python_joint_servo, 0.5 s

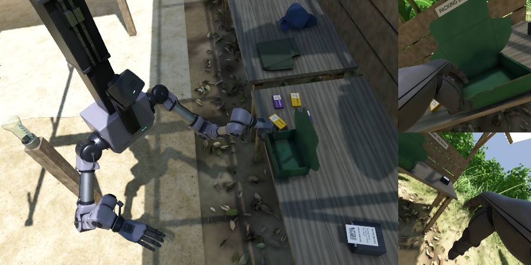R joints 25 40 135 51 -82 14, 521 -284 175, 39 18 -91, 82 38 42, 96, tips 15 -12 123, 26 105 124, 5 106 125, -16 106 122, -40 102 103. L joints 39 17 101 -14 -99 44, 597 451 122, 28 4 -96, -57 -80 -20, 46, tips 15 -17 124, 23 -77 126, 5 -77 126, -14 -78 122, -35 -78 109. Torso joints 261. Base. Camera 988 -307 1346, -46 37 -81, 73 67 -11
right.servo_j([0.433, 0.704, 2.349, 0.897, -1.430, 0.240])
right.gripper.move(0.096)
right.move_thumb(0.015, -0.012, 0.123)
right.move_index(0.026, 0.105, 0.124)
right.move_middle(0.005, 0.106, 0.125)
right.move_ring(-0.016, 0.106, 0.122)
right.move_little(-0.040, 0.102, 0.103)
left.servo_j([0.680, 0.295, 1.762, -0.250, -1.721, 0.770])
left.gripper.move(0.046)
left.move_thumb(0.015, -0.017, 0.124)
left.move_index(0.023, -0.077, 0.126)
left.move_middle(0.005, -0.077, 0.126)
left.move_ring(-0.014, -0.078, 0.122)
left.move_little(-0.035, -0.078, 0.109)
torso.move(0.261)
base.move(0.000, 0.000, 0.000)

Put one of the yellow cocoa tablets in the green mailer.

right.servo_j([0.432, 0.707, 2.348, 0.899, -1.429, 0.241])
left.servo_j([0.726, 0.366, 1.767, -0.109, -1.862, 1.019])
left.gripper.move(0.073)
left.move_thumb(0.015, -0.003, 0.124)
left.move_index(0.025, -0.090, 0.126)
left.move_middle(0.005, -0.090, 0.126)
left.move_ring(-0.015, -0.091, 0.121)
left.move_little(-0.037, -0.087, 0.109)
